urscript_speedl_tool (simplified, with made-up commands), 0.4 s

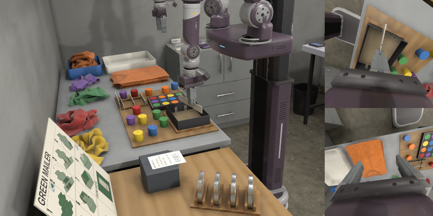R -30 315 1861, 0 100 0, 26 0 -97, 94. L 84 523 1233, -2 100 0, -88 -2 -47, 1. Base. Camera 634, -3 40 91, 100 8 0

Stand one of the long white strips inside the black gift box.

right: speedl(in_tool([0.001, 0.000, 0.000, 0.00, 0.00, 0.00]), a=5)
right: rq_move(0)
left: speedl(in_tool([-0.046, -0.037, 0.013, 0.03, -0.13, 0.48]), a=5)
left: rq_move(255)
set_base([0.000, 0.000, 0.000])
